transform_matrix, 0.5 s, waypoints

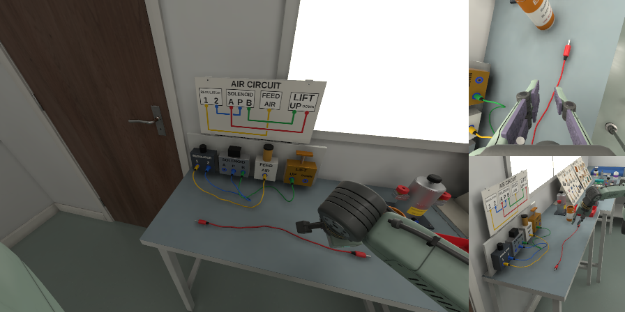R 594 -52 88, 50 -11 -86, -79 -48 -39, 26. Base. Camera 233 44 516, 72 41 -55, 50 -87 0
matrix: 0.371 -0.785 0.495 0.594 -0.871 -0.479 -0.107 -0.052 0.322 -0.392 -0.862 0.088; gripper: 0.026
base: 0.000 0.000 0.000

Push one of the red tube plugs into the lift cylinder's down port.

matrix: 0.197 -0.874 0.445 0.588 -0.926 -0.315 -0.210 -0.121 0.323 -0.370 -0.871 0.068
